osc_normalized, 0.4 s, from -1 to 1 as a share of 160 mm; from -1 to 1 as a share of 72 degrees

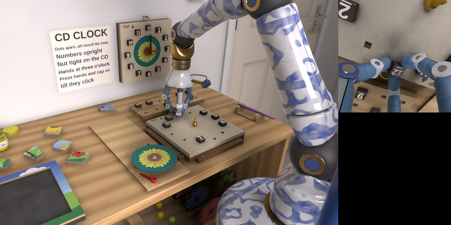R 517 20 46, 0 3 -100, 6 100 3, 18, tips 0 -15 146, 17 9 146, -16 8 146. Base. Camera -166 559 489, 71 -53 -46, -58 -81 3

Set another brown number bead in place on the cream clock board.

[0.000, 0.000, 0.000, 0.000, 0.000, 0.000, 0.78, 0.000, -0.013, 0.002, 0.022, 0.013, 0.012, -0.030, 0.013, 0.016, 0.000, 0.000, 0.000]
